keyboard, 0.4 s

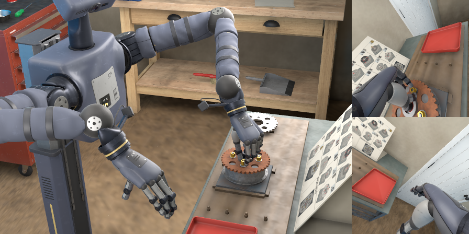R -88 721 933, 0 100 0, 91 0 -42, 96, tips 15 -12 123, 21 106 124, 4 106 125, -13 107 122, -28 104 102. L 170 855 1294, 0 100 0, -51 0 86, 6, tips 15 -31 125, 15 -62 126, 6 -44 74, -10 -40 66, -21 -39 60. Base. Camera 1826, -2 48 88, 100 4 0

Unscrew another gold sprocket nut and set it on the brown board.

L> f1 q11 x6 thumb 1 -6 -3 index 2 6 -2 little 0 0 -1
